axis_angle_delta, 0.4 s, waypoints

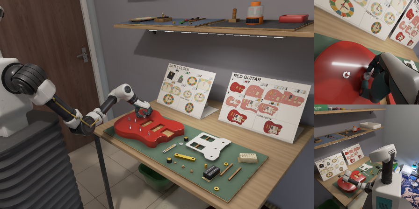R 568 -338 834, -1 0 -100, 66 -75 -1, 12, tips 18 28 107, 17 66 108, 7 44 74, -10 40 66, -22 39 60. Base. Camera -557 -1007 1504, 81 42 -41, 42 -90 -8

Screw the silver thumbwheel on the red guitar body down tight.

position: 0.2 0.0 -0.1; rotation: 0.00 0.00 1.00 52.7; gripper: 1.2; thumb: 0.0 0.0 0.0; index: 0.0 -0.1 0.0; middle: 0.0 0.0 0.0; ring: 0.0 0.1 0.0; little: 0.0 0.0 0.0
base: 0.0 0.0 0.0
